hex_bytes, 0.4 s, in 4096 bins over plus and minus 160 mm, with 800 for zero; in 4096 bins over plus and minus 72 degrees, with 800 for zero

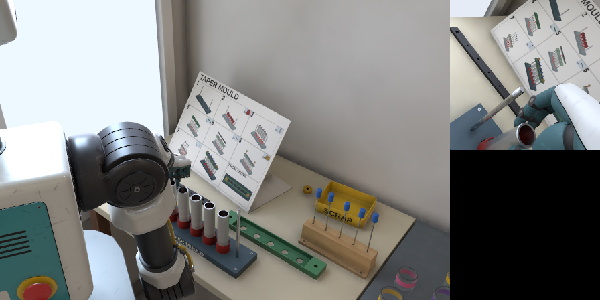R -136 815 1015, 2 100 2, 34 -3 94, 20, tips 17 28 124, 25 64 125, 6 64 125, -10 43 56, -22 41 51. Base. Camera 1729, 1 56 83, 100 -1 0

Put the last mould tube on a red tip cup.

8018097BE800800800C3680067A8818288D983E8108DA854800800800800800800800800800
